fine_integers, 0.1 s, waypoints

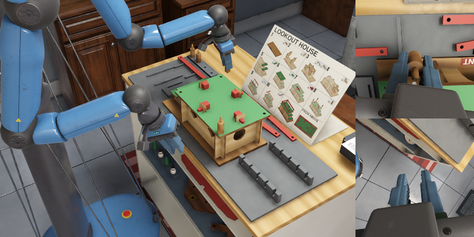R 363 -159 209, 42 9 -90, 90 -19 40, 20. L 548 345 171, 19 8 -98, 33 -94 -1, 21. Base. Camera 430 -1030 1063, -5 76 -65, 100 3 -5
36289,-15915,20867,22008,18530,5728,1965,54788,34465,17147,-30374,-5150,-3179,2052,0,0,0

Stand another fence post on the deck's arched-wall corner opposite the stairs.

36366,-15878,20846,22080,18469,5737,1965,55920,31930,18040,-30552,-4707,-3234,0,21,-1,0
